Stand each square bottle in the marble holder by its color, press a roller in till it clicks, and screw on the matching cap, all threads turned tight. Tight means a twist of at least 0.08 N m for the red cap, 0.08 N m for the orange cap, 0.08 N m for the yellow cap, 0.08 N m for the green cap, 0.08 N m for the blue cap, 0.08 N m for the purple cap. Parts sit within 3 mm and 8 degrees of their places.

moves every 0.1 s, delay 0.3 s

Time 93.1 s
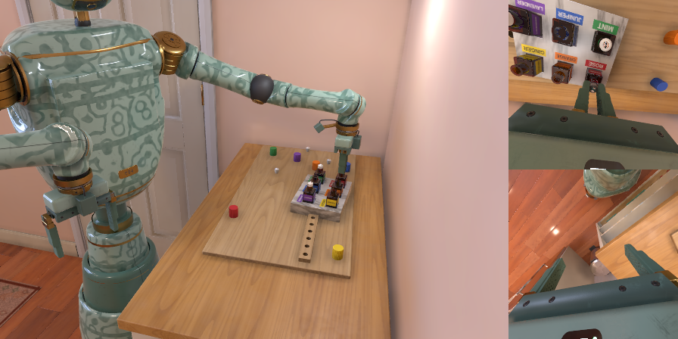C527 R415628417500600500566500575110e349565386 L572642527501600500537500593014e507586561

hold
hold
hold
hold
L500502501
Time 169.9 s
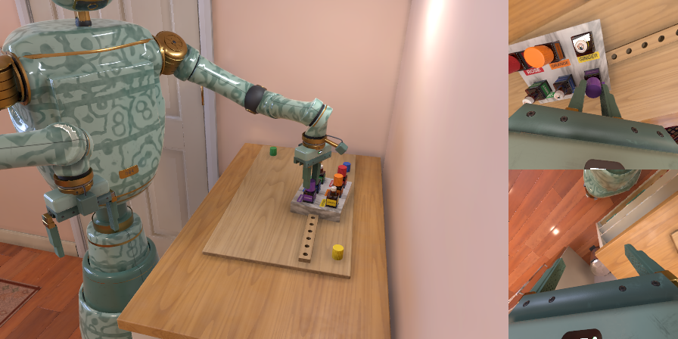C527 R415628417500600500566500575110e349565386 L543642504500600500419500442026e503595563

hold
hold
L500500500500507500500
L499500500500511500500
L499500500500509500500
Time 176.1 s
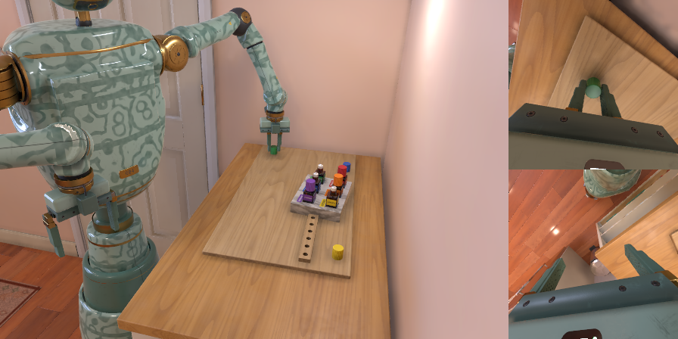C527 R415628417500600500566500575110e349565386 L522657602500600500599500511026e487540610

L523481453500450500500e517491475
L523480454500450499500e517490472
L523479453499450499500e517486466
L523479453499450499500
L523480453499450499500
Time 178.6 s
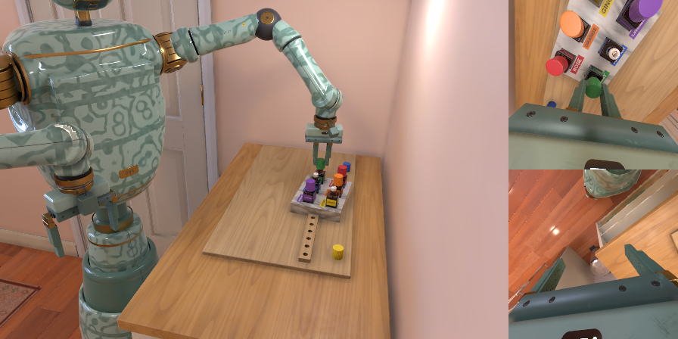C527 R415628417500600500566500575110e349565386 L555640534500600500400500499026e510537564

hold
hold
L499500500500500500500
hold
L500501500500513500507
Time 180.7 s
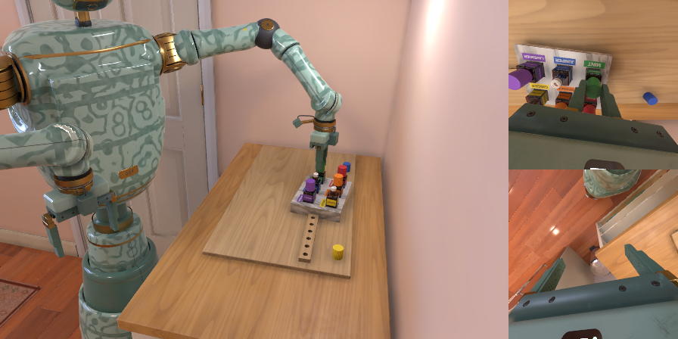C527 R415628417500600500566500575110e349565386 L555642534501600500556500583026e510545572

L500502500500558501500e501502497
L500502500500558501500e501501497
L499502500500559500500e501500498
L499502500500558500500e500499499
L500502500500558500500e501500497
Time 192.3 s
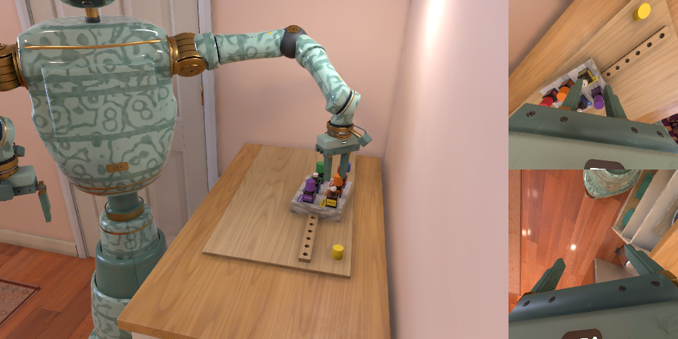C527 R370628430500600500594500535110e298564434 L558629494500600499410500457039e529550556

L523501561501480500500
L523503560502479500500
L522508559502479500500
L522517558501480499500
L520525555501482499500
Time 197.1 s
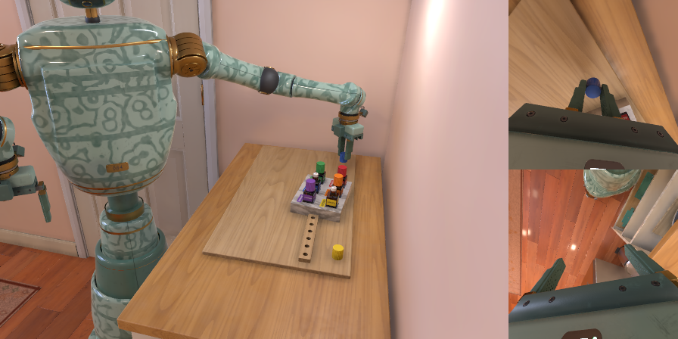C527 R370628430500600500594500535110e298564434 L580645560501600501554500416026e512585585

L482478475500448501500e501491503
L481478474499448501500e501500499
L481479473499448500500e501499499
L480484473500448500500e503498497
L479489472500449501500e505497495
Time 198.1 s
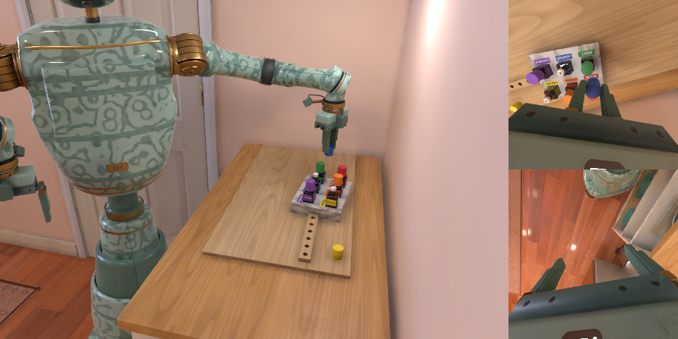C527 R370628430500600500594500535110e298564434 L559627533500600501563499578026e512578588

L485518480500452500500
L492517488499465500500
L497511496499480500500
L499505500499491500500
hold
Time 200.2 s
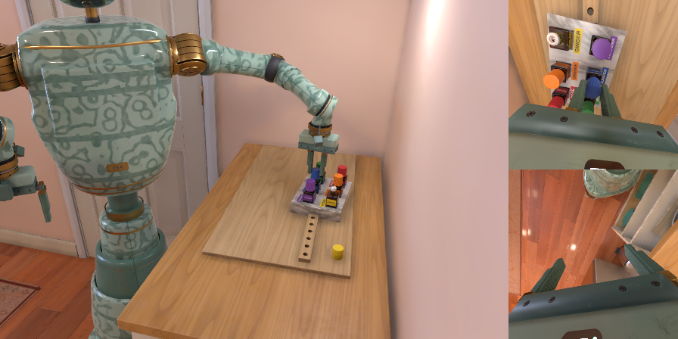C527 R370628430500600500594500535110e298564434 L549640519500600500409500541026e517574583

L500503501500558501500
L500503501500558501500
L501503501500558501500
L501503501500558501500e497510499
L501503501500558500500
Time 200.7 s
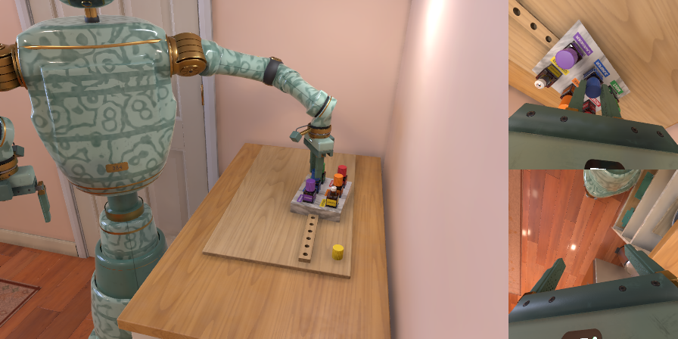C527 R370628430500600500594500535110e298564434 L549641519500600500483500598026e516577583

L500503501500558500500
L500503501500559500500
L500503500500558500500e496512498
L501503500501558500500
L501503500501558500500
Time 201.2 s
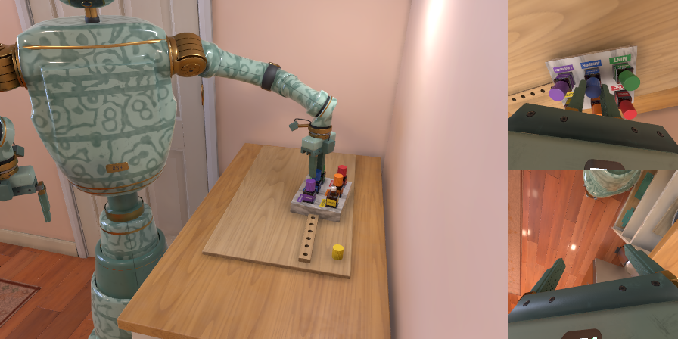C527 R370628430500600500594500535110e298564434 L549641519500600500577500564026e515581583

L501503500500558501500
L501503500500558501500e495513497
L500503500500559500500
L500503500499559500500
L500503500499558500500
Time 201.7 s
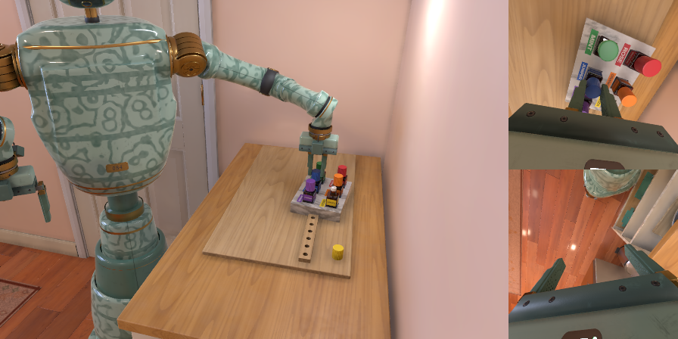C527 R370628430500600500594500535110e298564434 L549641519500600500593500464026e514586581

L500502499500559500500e495514496
L500502499500558500500
L500502499500558501500
L500502500499559501500e493514496
L500502500499559500500
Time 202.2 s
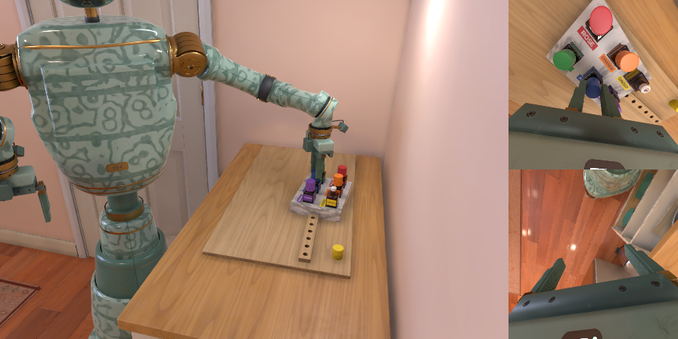C527 R370628430500600500594500535110e298564434 L550641519500600500503500400026e511592579

L499502500499558500500
L499502500500558500500e493513494
L500502500500558501500
L500502500500555501500
L500502500499535500500e495510496
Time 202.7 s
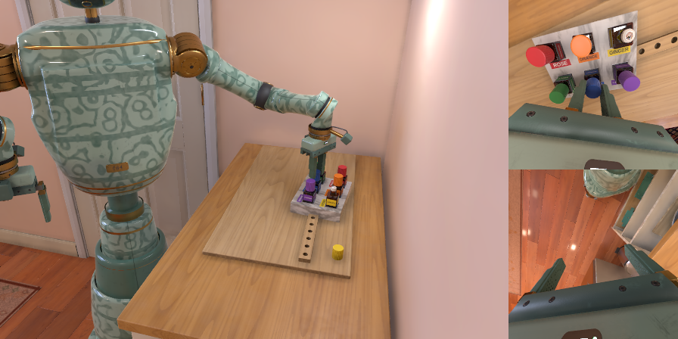C527 R370628430500600500594500535110e298564434 L549642518500600500420500440026e509597578

L500502500499514500500
hold
hold
L500502500500499500510
hold
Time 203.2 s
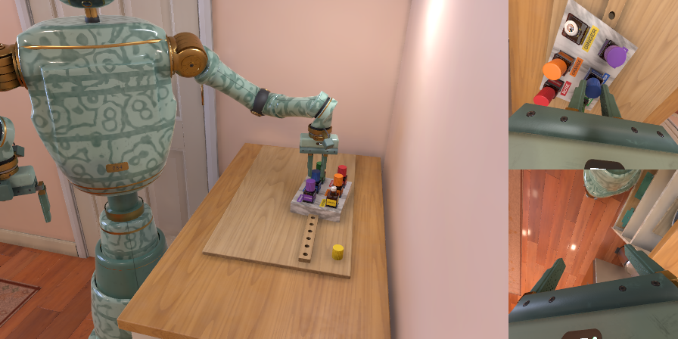C527 R370628430500600500594500535110e298564434 L549642518500600500400500509026e507601575

hold
L500500501500500500500
L500499501500496500500
L500498501500476500500
L500497501500454499500e505490505
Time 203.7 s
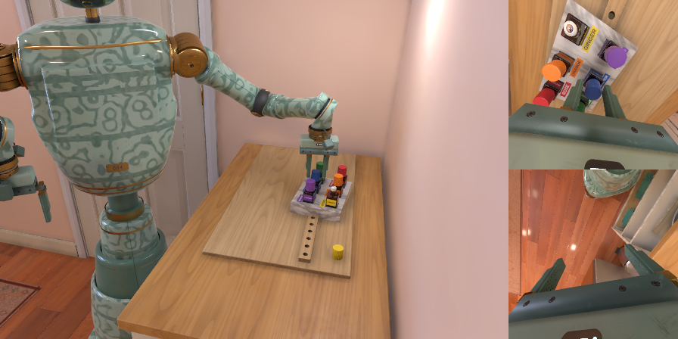C527 R371628430500600500594500535110e298564434 L549642518500600500400500509036e507602575

L500498500500444499500
L500499500500441500500e505489505
L500500501500441500500
L500499500500441500500e505489504
L500499500500441500500
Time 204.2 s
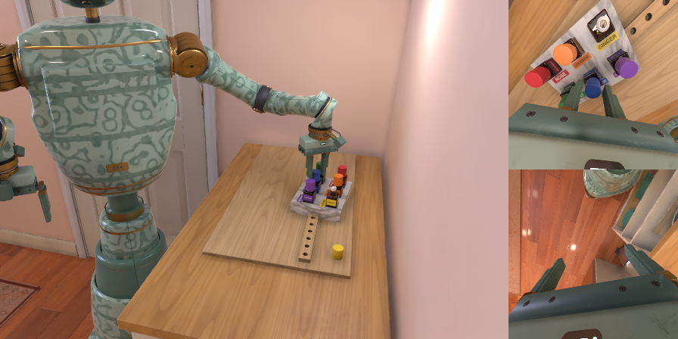C527 R370628430500600500594500535110e298564434 L549642519500600500410500456036e508598577

L500499500500441499500
L500500501501440499500e504491503
L500500501501441500500
L500500500500441500500
L500499500500441500500
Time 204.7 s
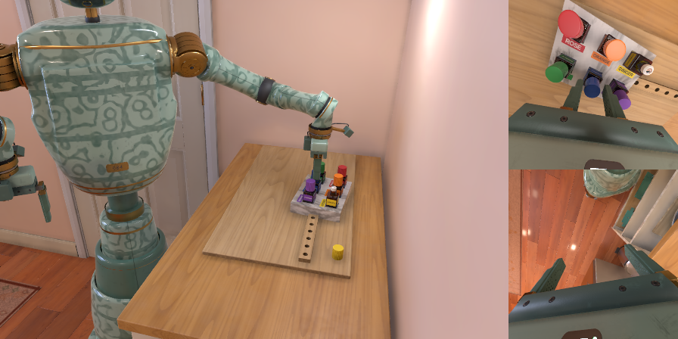C527 R370628430500600500594500535110e298564434 L550642519501600500507500400036e511591580

L500499501500441500500e503491502
L500500501500441499500
L499500500500441499500
L499500500500440500500
L500499500500441500500
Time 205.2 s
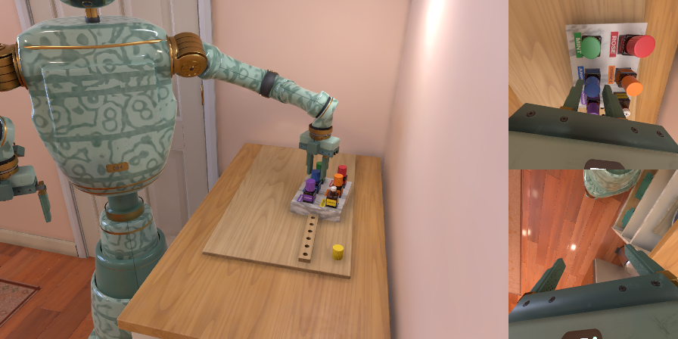C527 R370628430500600500594500535110e298564434 L550641519500600500587500450036e513586581

L500500501500441500500e503493501
L500499500500441500500
L500499500500445500487
L500499500500465500500
L500500500500487500500
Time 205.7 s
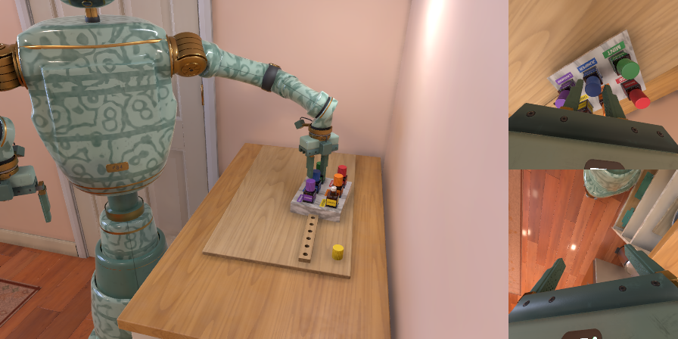C527 R370628430500600500594500535110e298564434 L549642519500600500579500562036e515581582

L500500500500498500500
L500500500500504500500
L500500501500524500496
L499501501500545500500
L499501500500555500500e496511499
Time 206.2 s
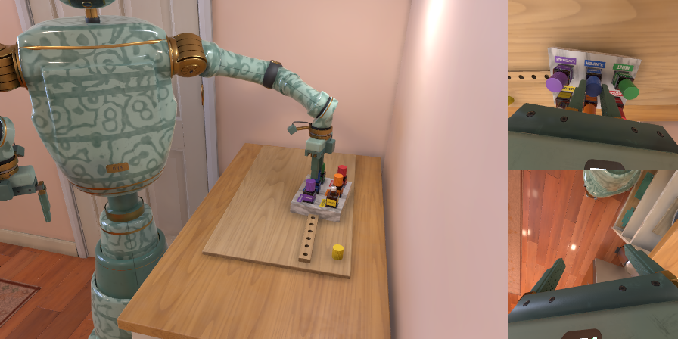C527 R370628430500600500594500535110e298564434 L550642519500600500547500588026e516579582

L500501500500557500500
L500501500500558501500
L500501500500557501500
L500501501500557500500
L500501501500558500500e495513498
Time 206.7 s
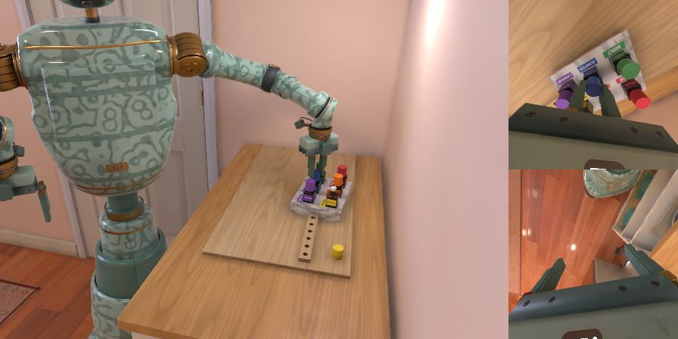C527 R370628430500600500594500535110e298564434 L549642519500600500594500533026e514583582

L500501500500558500500
L501501500500558500500
L501501500499558500500
L501501500499557500500e495512497
L501501500500557500500
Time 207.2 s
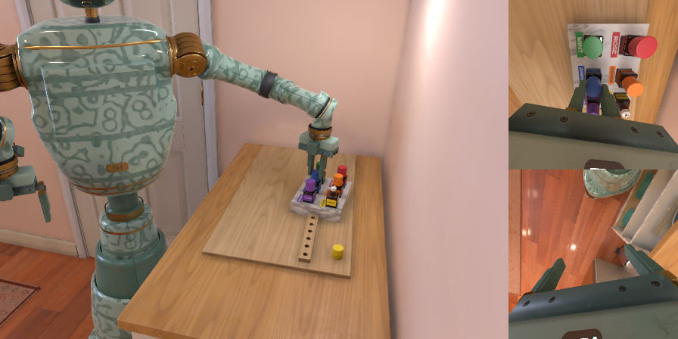C527 R370628430500600500594500535110e298564434 L549642519500600500576500434026e513588581

L501501500500558500500e495512496
L501501500499558500500
L500501500499558500500e493514496
L500501500500558500500
L500501500500558500500
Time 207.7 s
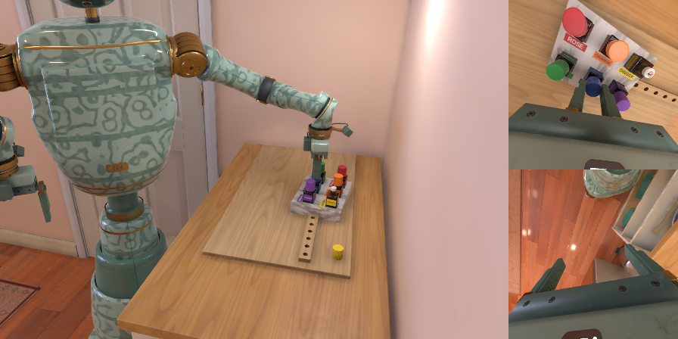C527 R370628430500600500594500535110e298564434 L549642519500600500480500402026e511593580

L500501500500557501500e494513494
L501501500500553501500
L500501499499535500500
L500501500500514500500
L500501500500503500500
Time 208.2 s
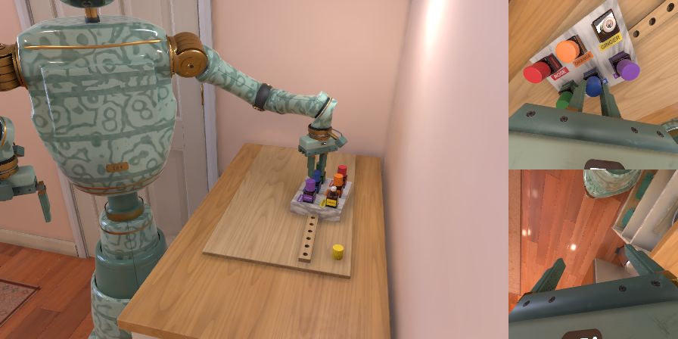C527 R370628430500600500594500535110e298564434 L549642519500600500405500468026e508598577

hold
L500501500500501500500
L500501500500506500500
L500501500500511500500
L501501501500509500500
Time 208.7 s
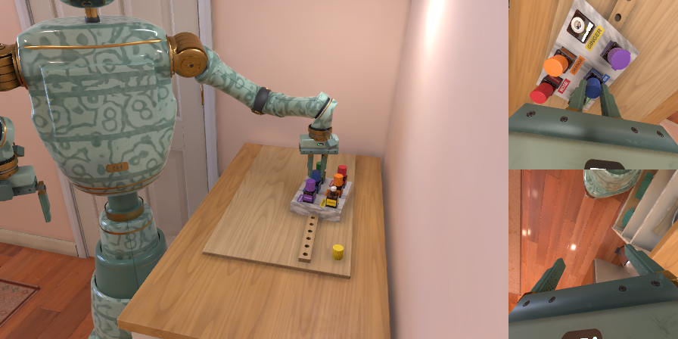C527 R370628430500600500594500535110e298564434 L549642519500600500400500498026e507600576

hold
hold
L501500500500500500510
hold
hold
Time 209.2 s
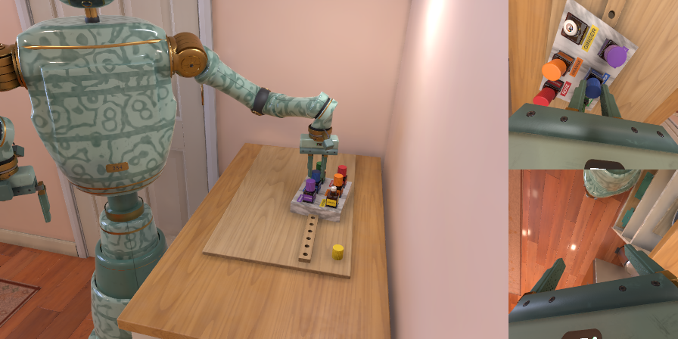C527 R370628430500600500594500535110e298564434 L549642519500600500400500509026e507601576

hold
L499498500
L499489500
L500479498500497500500
L501475486500482500500
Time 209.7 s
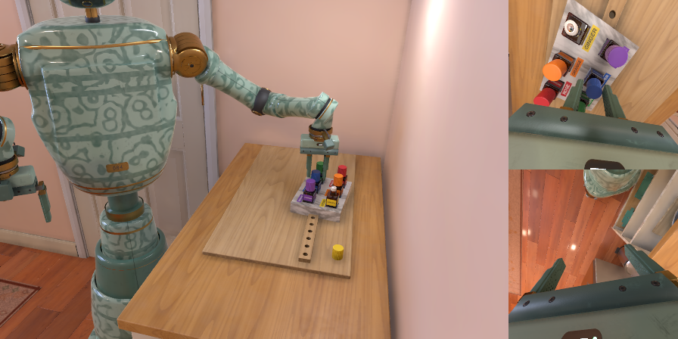C527 R370628430500600500594500535110e298564434 L549642519500600500400500509036e507601576

L502478472500465500503
L503484458500454500500e530466476
L503491450500451500500e529466467
L504497451500452499500e524472463
L505500457500455499500e513493462
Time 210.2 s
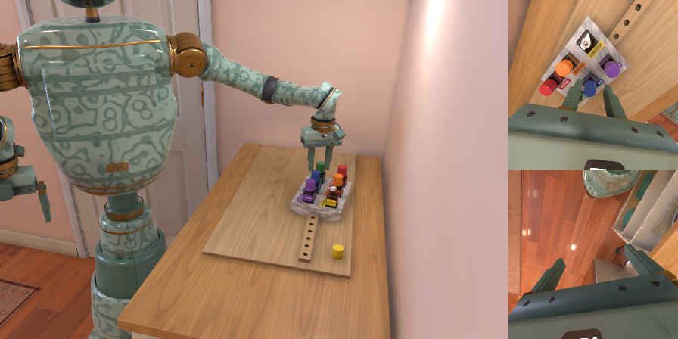C527 R370628430500600500594500535110e298564434 L550632510500600500403500475039e515590575

L504507456499455499500e503516457
L503515451499452499500e496527450
L503521449499450499500e492527446
L503522448499449499500e489523444
L502522449500448499500e485519442
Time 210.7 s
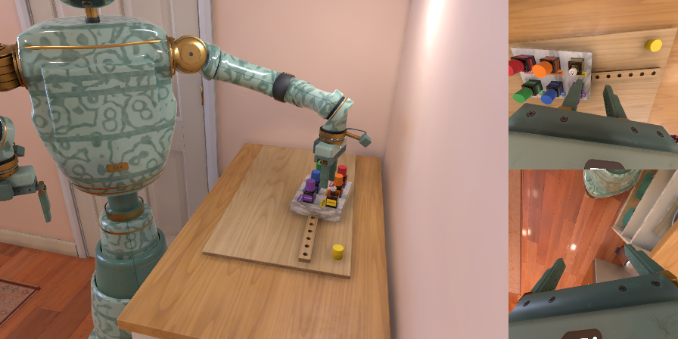C527 R370628430500600500594500535110e298564434 L552633486500600501455500411039e525583555

L502522448500448498500e481513440
L502523451500450498500
L501523455500453498500
L501519466499463498500
L500513481499477498500
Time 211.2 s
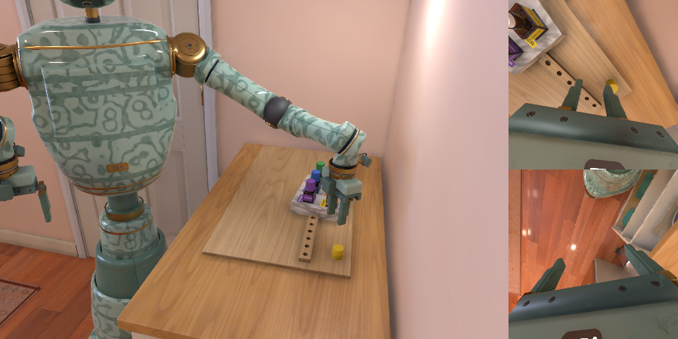C527 R370628430500600500594500535110e298564434 L555645460499600501546501411039e519593525

L500508493499490499500
hold
L499501499500499500500
L499500499
hold
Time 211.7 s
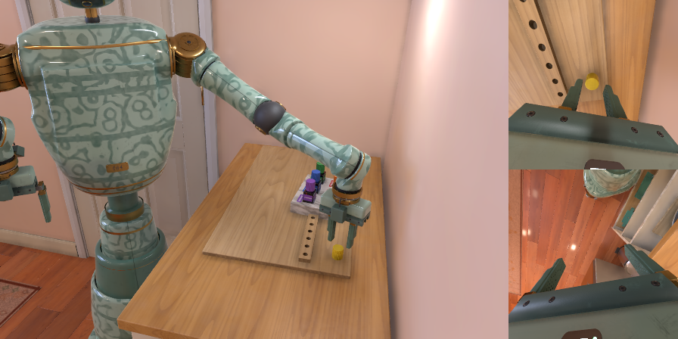C527 R370628430500600500594500535110e298564434 L555653448500600500582500442039e512591506

hold
L499509501
L498518501
L498518500
L499512500
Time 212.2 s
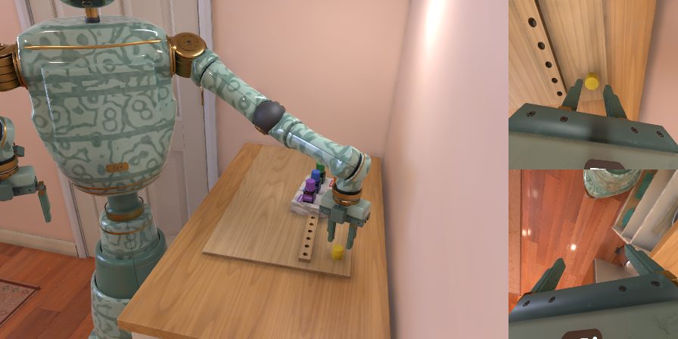C527 R370628430500600500594500535110e298564434 L555653448500600500582500443039e512591506

hold
L500501501
hold
L500500500500500500484
hold
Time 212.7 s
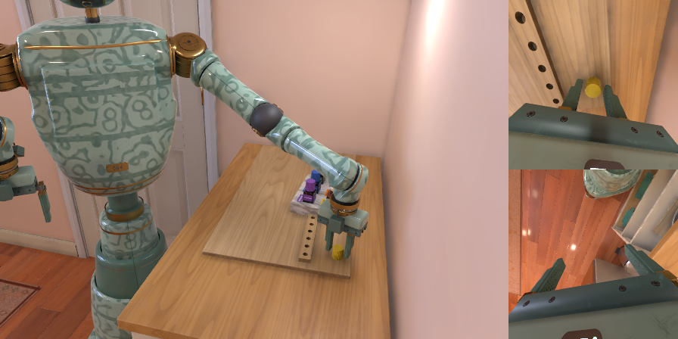C527 R370628430500600500594500535110e298564434 L555660448500600500582500443039e510591504

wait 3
L500500501500500500496
hold
hold
L500485506500485500500
L501471513500469499500
L503467523500458500500
L503471531500453500500
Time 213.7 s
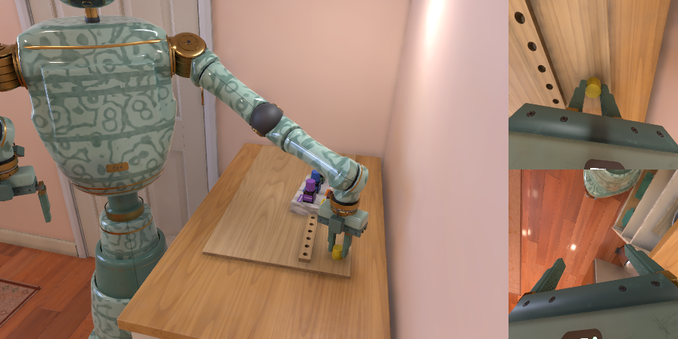C527 R370628430500600500594500535110e298564434 L555660448500600500582500443026e510591503

L503474536500450500500e516502542
L504476537500449500500
L504476538500448501500
L503476537500449501500
L504475537500448501500
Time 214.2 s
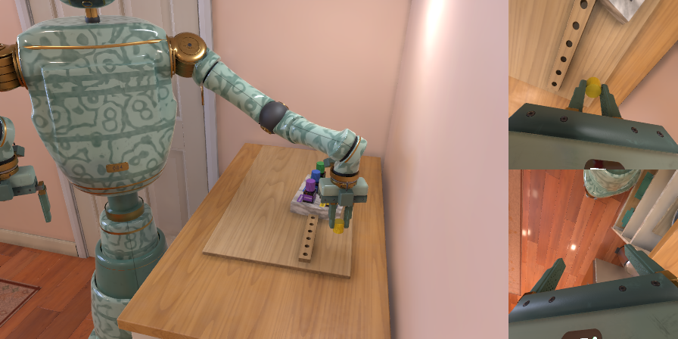C527 R370628430500600500594500535110e298564434 L556646460501600500599499512026e517595522

L504476537500449501500
L504480539500449500500
L504485540500449500500e508470542
L504497539500451501500e504472539
L504508534500455501500e502474532
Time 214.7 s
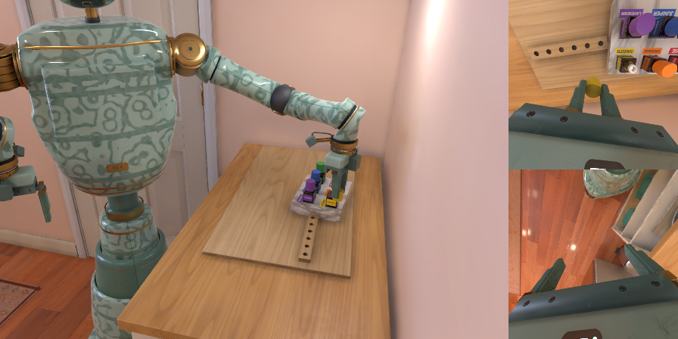C527 R370628430500600500594500535110e298564434 L558633480500600500550500587026e524587543

L502511521500468500500e501483519
L501508508500482500500
L500504502500493500500
hold
hold
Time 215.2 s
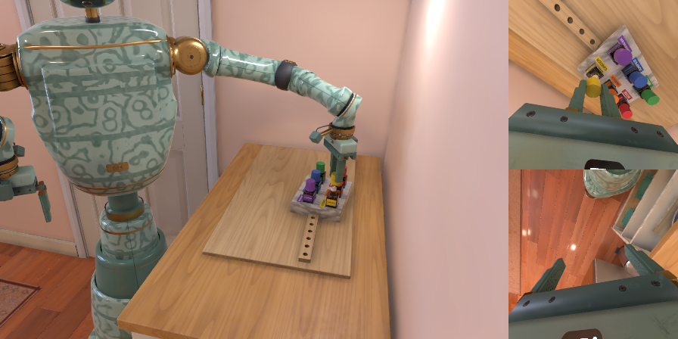C527 R370628430500600500594500535110e298564434 L560633497500600500470500595026e526574561

L500500500500500500500
hold
hold
L498504500
L497509501500496500500
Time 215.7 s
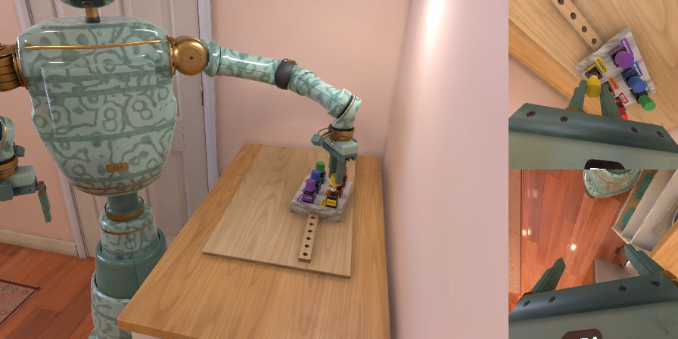C527 R370628430500600500594500535110e298564434 L560634497500600500466500594026e526574561

L498511501500477500500
L500510500500457499500
L500507500500447499500
L500504500500448499500e501499498
L500501500500467500500
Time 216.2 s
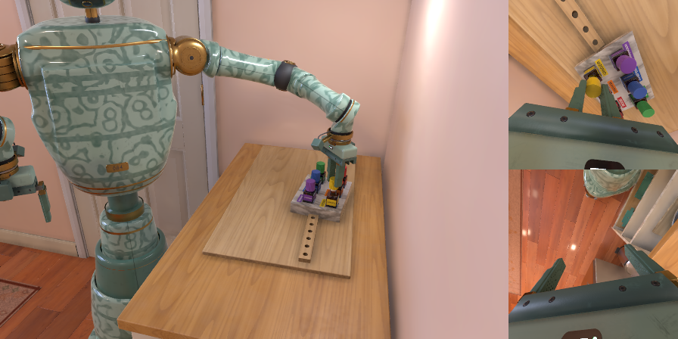C527 R370628430500600500594500535110e298564434 L559637497500600500453500588026e526575561

L500501500500487500500
hold
hold
L499502500500524500507
L499505500500547500500
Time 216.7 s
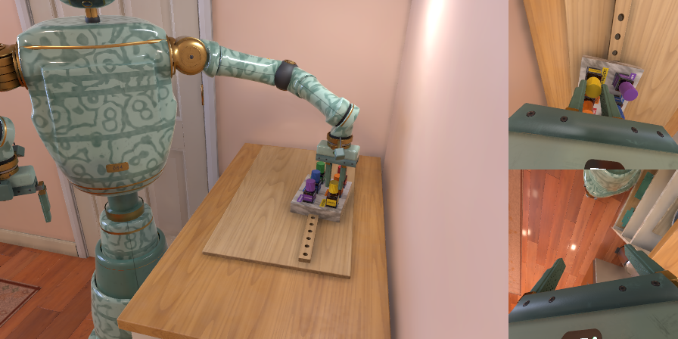C527 R370628430500600500594500535110e298564434 L559640497500600500408500539026e526574561

L500504500500557501500e497511499
L500502501500558501500e497511500
L499502501500558501500
L499501501500557500500
L499501501500558500500e497510499
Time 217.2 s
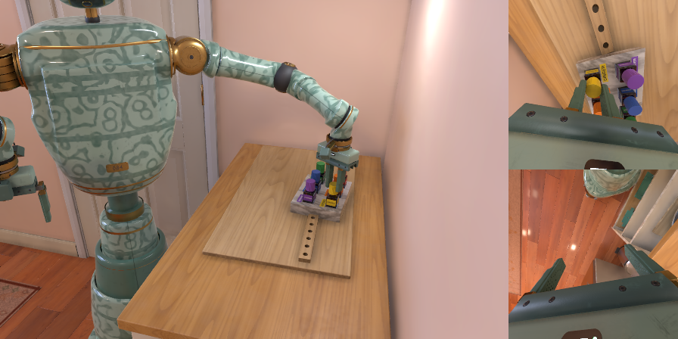C527 R370628430500600500594500535110e298564434 L559641497500600500441500581026e526577561

L500502501500559501500
L500502501500559501500
L499501500500558500500e497510498
L499501500500558500500
L500501500500558501500
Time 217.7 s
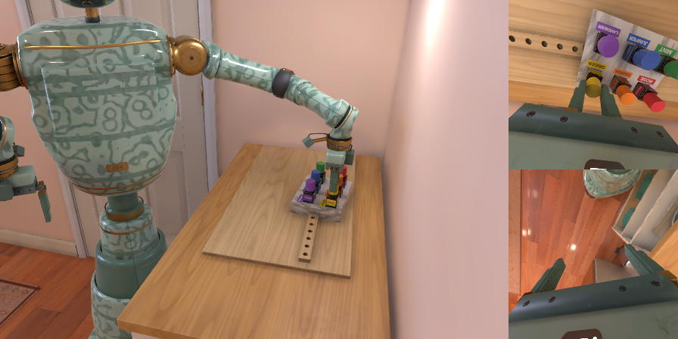C527 R370628430500600500594500535110e298564434 L559641497500600500541500591026e524581561

L500501500500558501500e496511497
L499501500500558500500
L499501500500558500500
L499501500500558501500e496511497
L500501500500558501500
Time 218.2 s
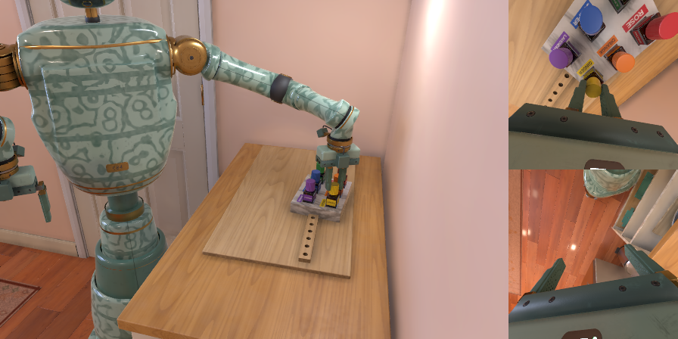C527 R370628430500600500594500535110e298564434 L559641498500600500600500509026e523586560

L500501500500558501500
L499501499500558501500e496509496
L499501499500558501500
L500501499499558501500
L500501499499558501500e495510496
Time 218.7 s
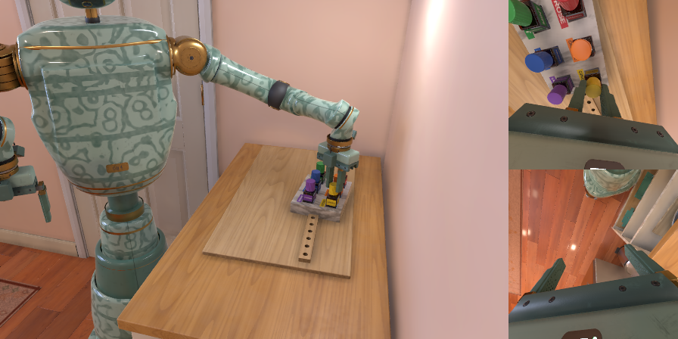C527 R370628430500600500594500535110e298564434 L560641498500600500557500417026e521590559

L499501499499558500500
L499501499500558500500
L499501499500559501500e495509495
L500501499500558501500
L499501499499558501500
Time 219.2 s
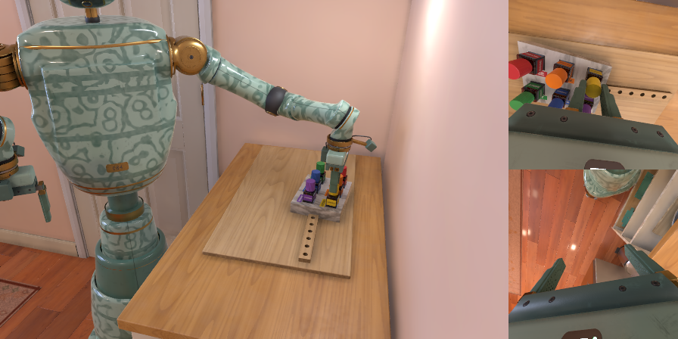C527 R370628430500600500594500535110e298564434 L559642497500600500456500410026e519595557

L499501499499554501500e496508496
L499501499499535501500
L500501499500513501500
hold
hold
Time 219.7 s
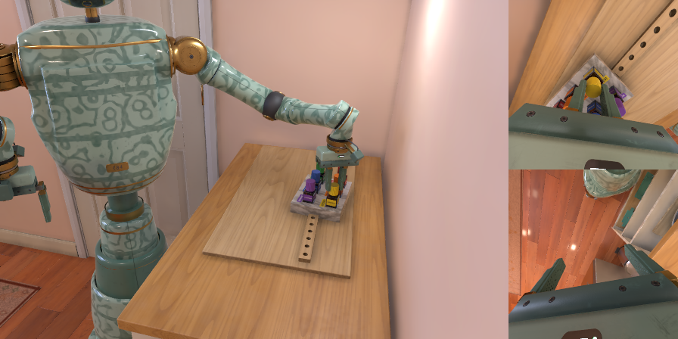C527 R370628430500600500594500535110e298564434 L559642497500600500400500492026e517598555

L499501499499500500510
hold
hold
hold
L500499501500495500500
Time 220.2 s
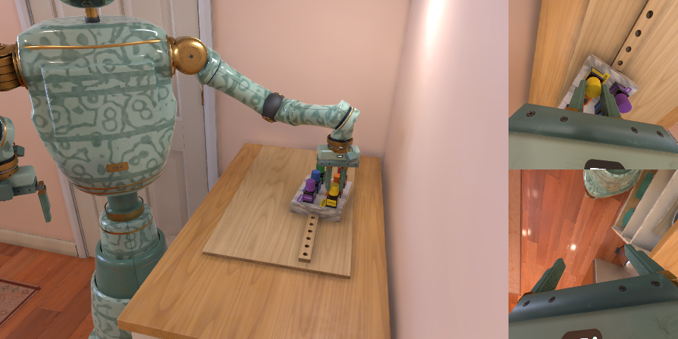C527 R370628430500600500594500535110e298564434 L559642497500600500400500505034e517599554

L500499501500475500500
L500499501500454499500e503495504
L500498501500444499500
L500498500500441500500
L500499500500441500500e504493503
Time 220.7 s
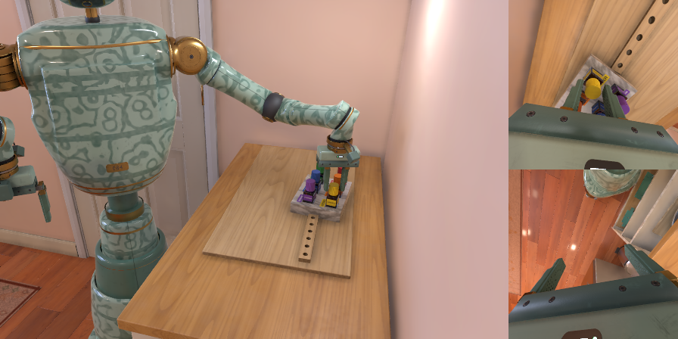C527 R370628430500600500594500535110e298564434 L559642497500600500401500490036e517598555

L500500500500441500500
L499500500500440499500e503494503
L500499501501440499500
L500500501500441500500
L500499501500440500500e503492503
